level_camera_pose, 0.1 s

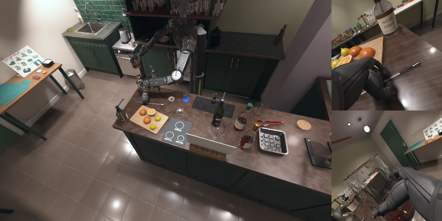R -421 927 1423, -4 18 -98, -100 -2 3, 81, tips 12 -9 103, 16 91 103, 2 90 106, -12 89 103, -23 88 85. L -343 1132 1010, -23 97 12, 18 -8 98, 10, tips 15 -24 91, 15 -55 92, 5 -37 57, -8 -34 50, -18 -35 45. Base. Camera 1141, -8 79 61, 99 10 0
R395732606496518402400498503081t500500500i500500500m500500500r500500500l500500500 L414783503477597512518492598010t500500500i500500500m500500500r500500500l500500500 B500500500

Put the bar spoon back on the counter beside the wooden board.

R386717611491517402400498509072t501536500i500473504m502481501r501487502 L414773502473595515521491597012t499502500i500499500m500500504r500500503l501502503
